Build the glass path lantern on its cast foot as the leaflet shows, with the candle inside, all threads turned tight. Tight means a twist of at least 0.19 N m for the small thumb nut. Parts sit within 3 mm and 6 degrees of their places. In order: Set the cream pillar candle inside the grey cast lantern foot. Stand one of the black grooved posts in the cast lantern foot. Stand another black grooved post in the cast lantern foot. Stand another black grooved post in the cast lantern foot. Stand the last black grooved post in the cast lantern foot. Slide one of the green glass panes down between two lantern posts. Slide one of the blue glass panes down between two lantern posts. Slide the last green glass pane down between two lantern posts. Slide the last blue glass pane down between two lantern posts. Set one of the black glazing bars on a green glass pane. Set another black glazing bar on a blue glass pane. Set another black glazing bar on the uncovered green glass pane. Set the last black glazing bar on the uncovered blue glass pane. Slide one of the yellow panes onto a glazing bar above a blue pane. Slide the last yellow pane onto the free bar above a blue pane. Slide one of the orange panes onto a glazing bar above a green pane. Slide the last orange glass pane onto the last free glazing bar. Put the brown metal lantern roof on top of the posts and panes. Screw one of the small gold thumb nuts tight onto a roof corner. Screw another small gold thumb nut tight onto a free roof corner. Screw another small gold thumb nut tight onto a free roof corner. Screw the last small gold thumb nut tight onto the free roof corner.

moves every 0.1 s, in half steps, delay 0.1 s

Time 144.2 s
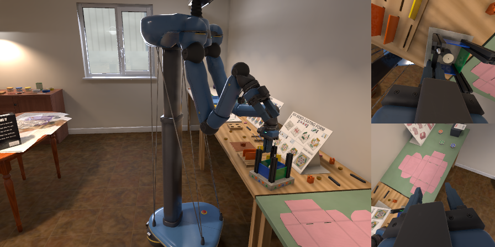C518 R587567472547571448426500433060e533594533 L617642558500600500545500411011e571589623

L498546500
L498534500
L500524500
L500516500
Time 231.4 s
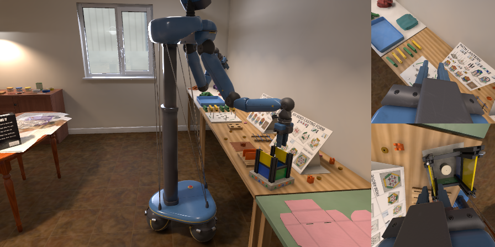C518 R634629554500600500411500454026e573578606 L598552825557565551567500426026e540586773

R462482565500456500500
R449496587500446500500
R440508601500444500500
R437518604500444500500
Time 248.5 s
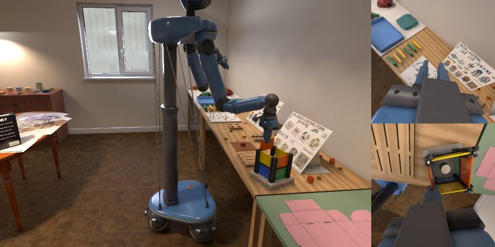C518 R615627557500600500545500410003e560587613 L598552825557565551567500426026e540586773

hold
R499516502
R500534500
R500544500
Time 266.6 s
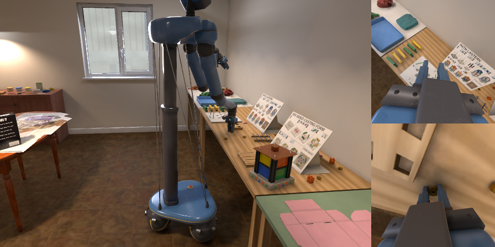C518 R600679735500600500567500426023e559584677 L598552825557565551567500426026e540586773

hold
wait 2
R498484499
R499468494500498500500
R500456474500492500500
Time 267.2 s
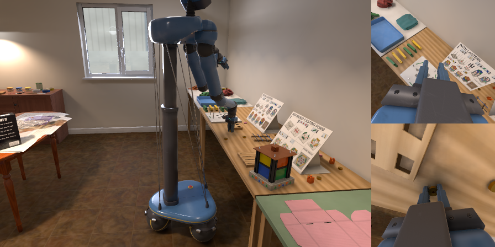C518 R600676735500600500567500426023e558584676 L598552826557565551567500426026e540586773

R499450448499486502500
R498448418499480502500
R499448395500476500500
R498454384500476500500
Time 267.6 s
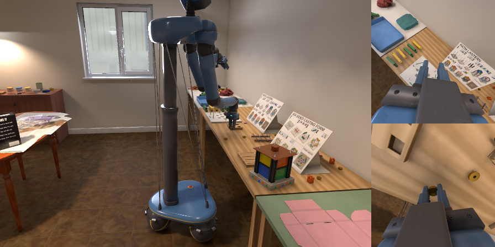C518 R600665722500600500576500435023e551591664 L598552826557565551567500426026e540586773

R497458381500476500500
R499462379497478500500
R499464379497478500500
R499464379498476499500
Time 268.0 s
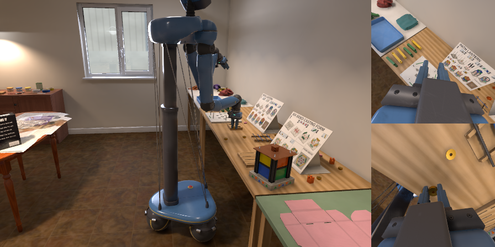C518 R599656695500600500586500449023e539595646 L598552825557565551567500426026e540586773

R500464378498476499500
R500466378497478500500
R500466378497478500500
R501464379497478500500
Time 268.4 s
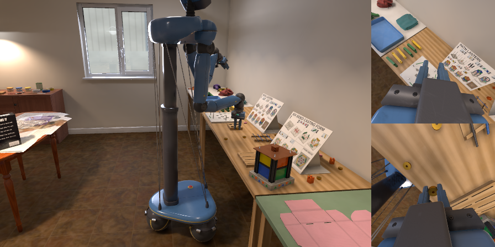C518 R599648669500600500594500466023e527595638 L598552825557565551567500426026e540586773

R501464379497478500500
R503464378497478500500
R504464379497476500500
R504466379497476500500
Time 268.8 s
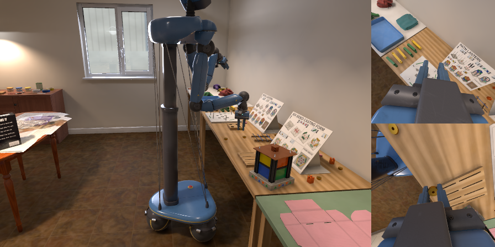C518 R599640642500600500598500482023e520595640 L598552825557565551567500426026e540586773

R507466379498478499500
R508464377498478499500
R508464377496478499500
R508464377494478495500
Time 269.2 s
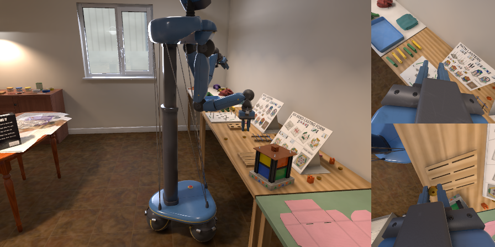C518 R600633619501600501600499497023e527595643 L598552825557565551567500426026e540586773

R510464376491476492500
R511464374488476493500
R512464375489478494500
R511466374490478497500
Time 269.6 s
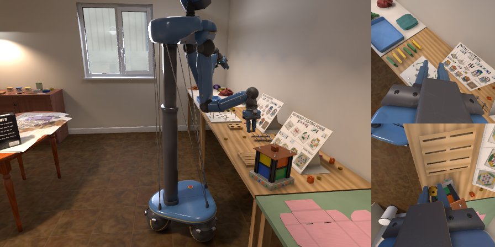C518 R602624589507600495598494517023e538595637 L598552825557565551567500426026e540586773

R511468374490476500500
R510476378493476502500
R508484387498476506500
R505500416504480508500
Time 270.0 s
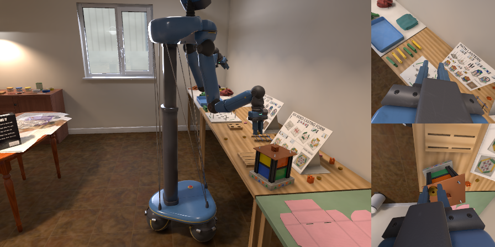C518 R604618562507599492594496535023e549592623 L598552825557565551567500426026e540586773

R502514444508484509500
R500522472508490509500
R498522493506496508500
R499514502505500504500
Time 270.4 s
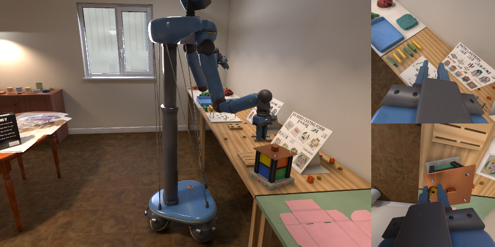C518 R605622552501600498590500544023e556588612 L598552825557565551567500426026e540586773

hold
hold
hold
hold
R498514499
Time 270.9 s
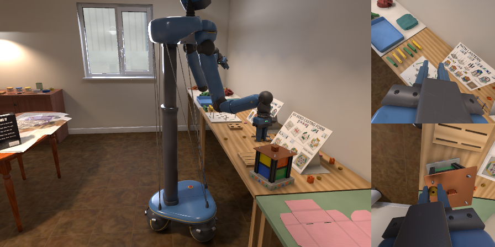C518 R605623552500600500590500544023e557587612 L598552825557565551567500426026e540586773

R498528496
R498528499
R500522500
R500520500
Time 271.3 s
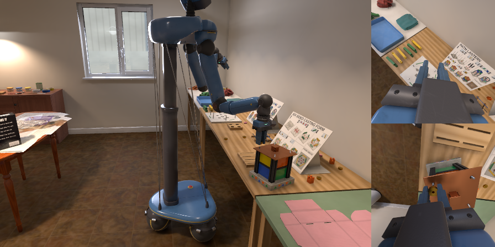C518 R604627552500600500590500544023e556588612 L598552825557565551567500426026e540586773

R500516500
R500514500
R500512500
hold
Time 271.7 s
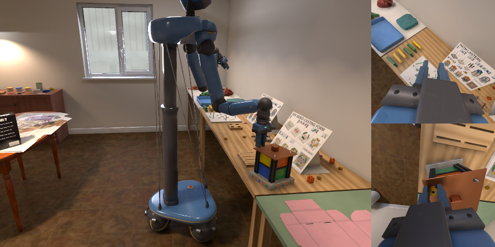C518 R604631552500600500590500544023e555588613 L598552825557565551567500426026e540586773

hold
hold
R498504499
R498508499500506500500
R500506500500546500500
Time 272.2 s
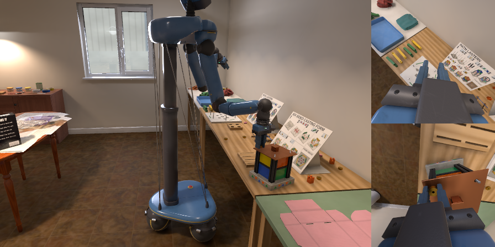C518 R604633552500600500590500544023e555588613 L598552825557565551567500426026e540586773

R500502500500588500500
R500502500500604500500
R500502500500608500500
R500502500500610500500
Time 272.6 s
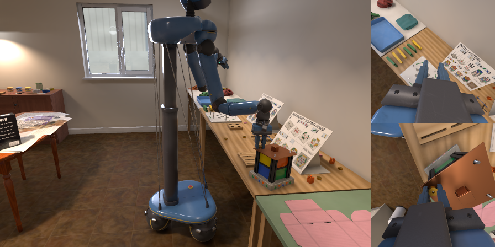C518 R604633552500600500600500500023e555588613 L598552826557565551567500426026e540586773

R501502498500608500500
R501502498500608500500
R501502498498608499500
R501502498500608500500
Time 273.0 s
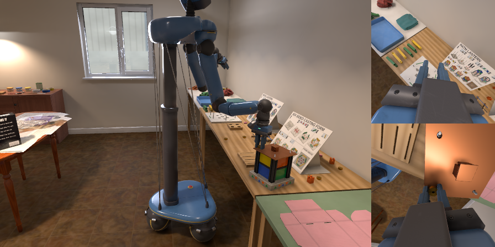C518 R604633552500600500559500419023e555588613 L598552826557565551567500426026e540586773

R501502498500610500500
R501502498498610499500
R501502498500608500500
R501502498500608500500
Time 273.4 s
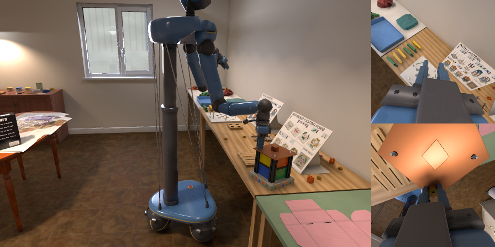C518 R604633552499600500490500401023e555588613 L598552826557565551567500426026e540586773

R501502498498610499500
R501502498498610499500
R501502498500608500500
R500500497500608500500
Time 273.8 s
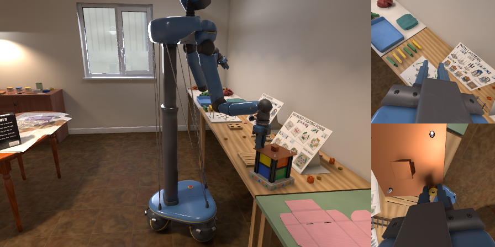C518 R604633552500600500413500450023e555588613 L598552826557565551567500426026e540586773

R500500497498608499500
R500500497498610499500
R500500497498610499500
R500500497498610499500
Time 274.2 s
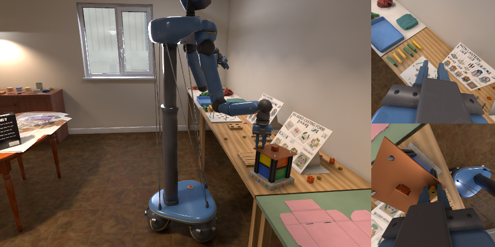C518 R604633552500600500405500531023e555588613 L598552826557565551567500426026e540586773

R500500497498608499500
R500500497498608499500
R500500497498610499500
R500500497498610499500
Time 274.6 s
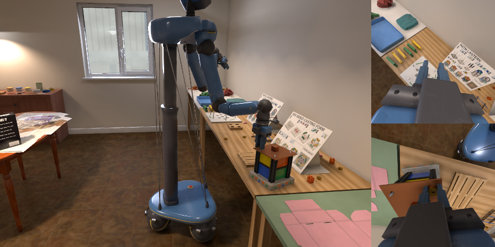C518 R604633552500600500459500591023e555588613 L598552826557565551567500426026e540586773

R500500497498608499500
R500500497498608499500
R498500499498602499500
R498500499498562499500
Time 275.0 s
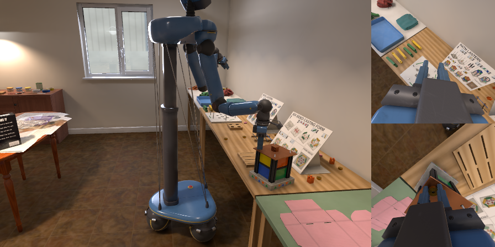C518 R604633552500600500541500591023e555588613 L598552826557565551567500426026e540586773

R498500499500522500500
hold
hold
R498500499500500500510
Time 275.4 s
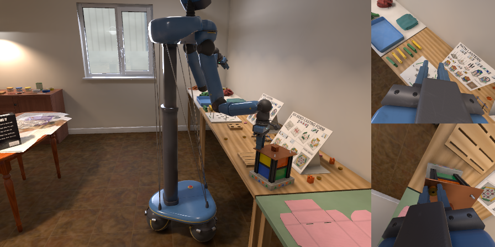C518 R604633552500600500565500576023e555588613 L598552826557565551567500426026e540586773

R498500499500500500509
hold
hold
hold
hold
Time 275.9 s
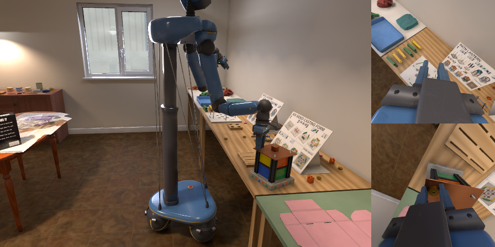C518 R604633551500600500565500576032e555588613 L598552825557565551567500426026e540586773

R502500501
hold
hold
hold
R500500500500452500500
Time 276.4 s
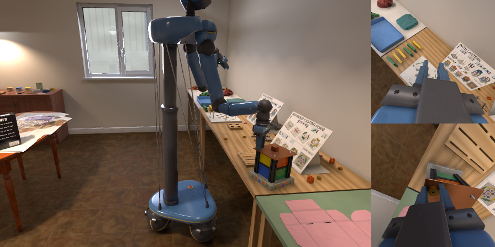C518 R604633552500600500565500576032e555588613 L598552825557565551567500426026e540586773

R500500500500406500500
R500498500499392502500
R502498501499390502500
R500500503500390500500
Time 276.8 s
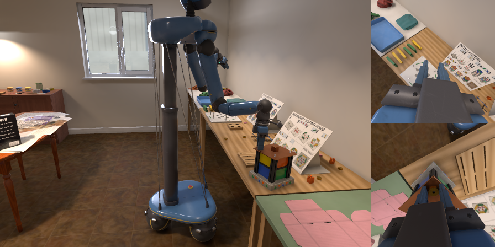C518 R605633552500600499503501600032e555588613 L598552825557565551567500426026e540586773

R499500502502390501500
R500500500502390501500
R500500500500390500500
R500500500500390500500
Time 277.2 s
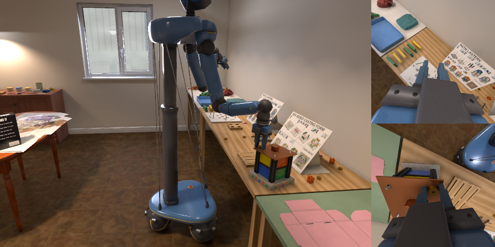C518 R605633552500600500427500568032e555588613 L598552825557565551567500426026e540586773

R500500500500390500500
R500498500500390500500
R500500500500390500500
R500500500500390500500
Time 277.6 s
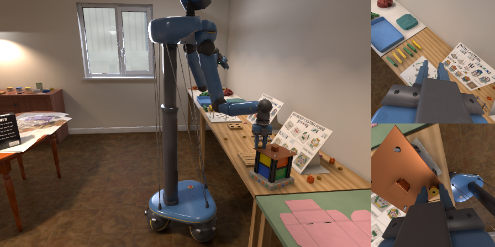C518 R605633552500600500400500490032e555588613 L598552825557565551567500426026e540586773

R498500499499392502500
R498498499499392502500
R500498500502390501500
R500500500502390501500
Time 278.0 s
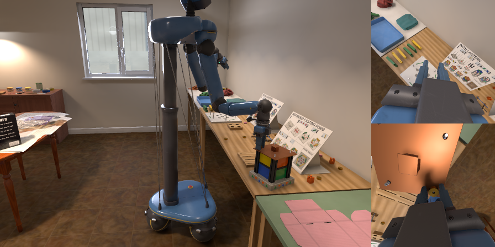C518 R605633552500600500441500420032e555588613 L598552825557565551567500426026e540586773

R500500500500390500500
R500500500500390500500
R500500500500390500500
R500500500500390500500
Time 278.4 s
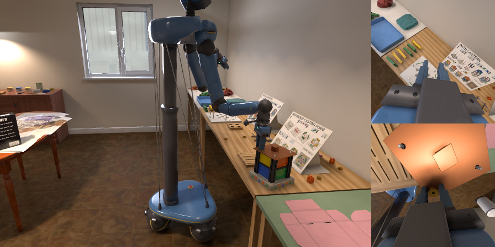C518 R605634552500600500511500401032e555588613 L598552825557565551567500426026e540586773

R500498500500390500500
R500498500499390502500
R500500500499392502500
R499500502500392500500
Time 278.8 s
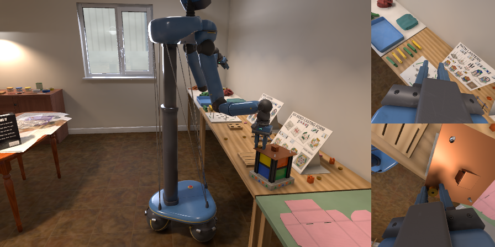C518 R605633552499600499587500451032e555588613 L598552825557565551567500426026e540586773

R499500502500398500481
R498500499500436500500
hold
hold
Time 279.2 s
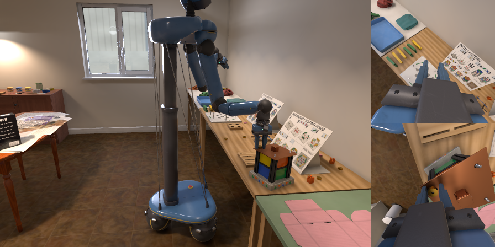C518 R604634552500600499600500509024e555588613 L598552825557565551567500426026e540586773

hold
hold
R502498501500508500500
R502498501500546500500
R502498501500588500500
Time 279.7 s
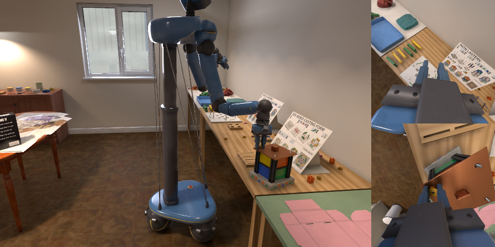C518 R604634552500600500600500506023e555588613 L598552825557565551567500426026e540586773

R502498501498606499500
R502498501498610499500
R502498501500610497500
R502498501500610497500
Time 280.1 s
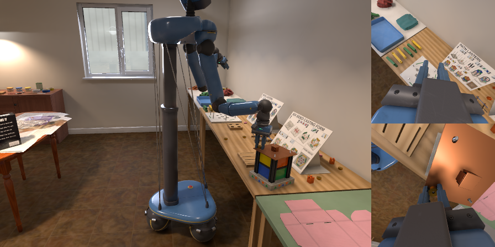C518 R604634552499600499584500445023e555588613 L598552825557565551567500426026e540586773

R502498501500610500500
R502498501500610500500
R502498501498610499500
R502498501498610499500
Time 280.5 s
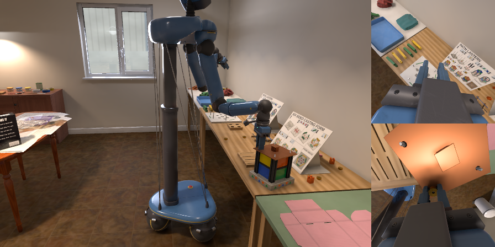C518 R604634552499600500503500400023e555588613 L598552825557565551567500426026e540586773

R502498501500610497500
R502498501500610497500
R502498501500610500500
R502498501500610500500
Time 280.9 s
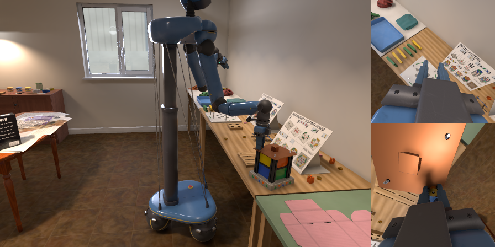C518 R604634552500600500428500431023e555588613 L598552825557565551567500426026e540586773

R502498501498610499500
R502498501498610499500
R502498501500610497500
R502498501500610497500
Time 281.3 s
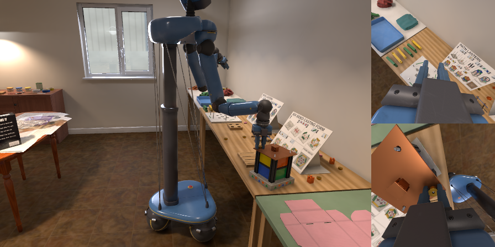C518 R604634552499600500400499498023e555588613 L598552825557565551567500426026e540586773

R502498501501610498500
R502498501501608498500
R502498501498610499500
R502498501498610499500
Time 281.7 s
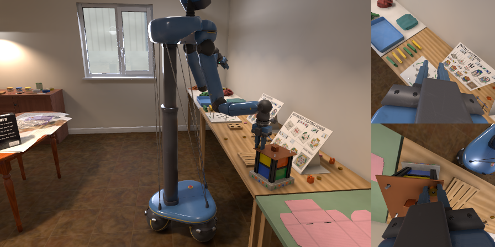C518 R604634552500600500432500574023e555588613 L598552825557565551567500426026e540586773

R502498501498610499500
R502498501498610499500
R503498500498610499500
R503498500498602499500
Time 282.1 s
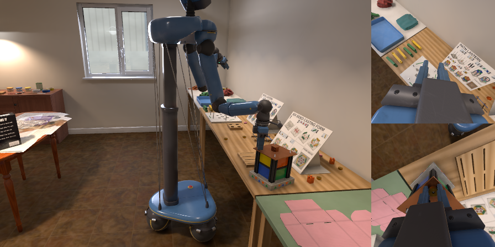C518 R604634552500600500510500599023e555588613 L598552825557565551567500426026e540586773

R503498500498562499500
R503498500498520499500
hold
hold
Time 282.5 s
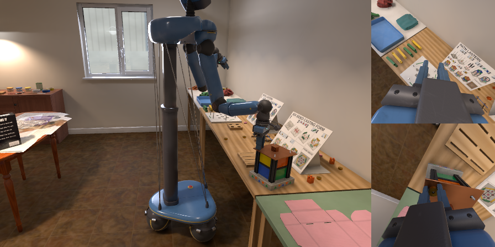C518 R604634552500600500564500577023e555588613 L598552825557565551567500426026e540586773

R502498501500500500510
R502498501500500500509
hold
hold
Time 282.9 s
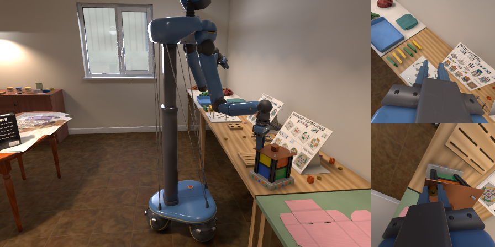C518 R605634552500600500565500576031e555588613 L598552825557565551567500426026e540586773

R500498500
hold
R498500499500474500500
R498500499500430500500
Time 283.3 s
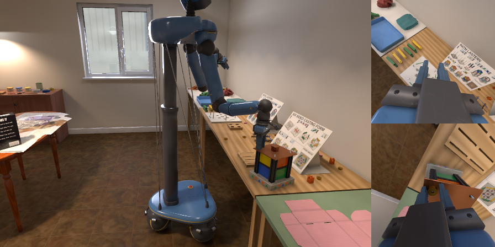C518 R605633552500600500562500578032e555588613 L598552825557565551567500426026e540586773

R500500500500400500500
R500500500500392500500
R500500500500390500500
R499500502500390500500
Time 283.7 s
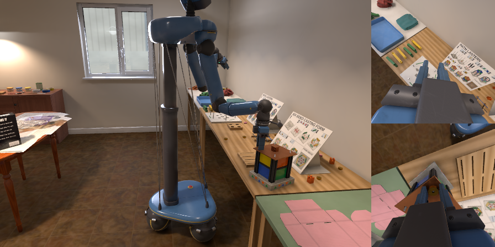C518 R605634552500600500492500600032e555588613 L598552825557565551567500426026e540586773

R499500502500390500500
R500500500500390500500
R500500500502390501500
R500498500500390503500
